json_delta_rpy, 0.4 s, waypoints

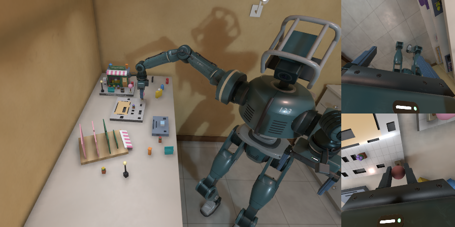R 148 -774 843, 0 1 -100, -72 -69 -1, 33. L 359 211 1110, 0 0 -100, 0 -100 0, 110. Base. Camera 943 166 1624, -61 -51 -60, -68 73 7

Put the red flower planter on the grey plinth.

{"right": {"position": {"x": 0.5, "y": 0.4, "z": -0.9}, "rotation": {"roll": -0.3, "pitch": -0.2, "yaw": -0.2}, "grip": 0.42}, "left": {"position": {"x": 0.1, "y": -0.2, "z": 0.0}}, "base": {"forward": 0.1, "left": 0.7, "turn_left": 0.0}}
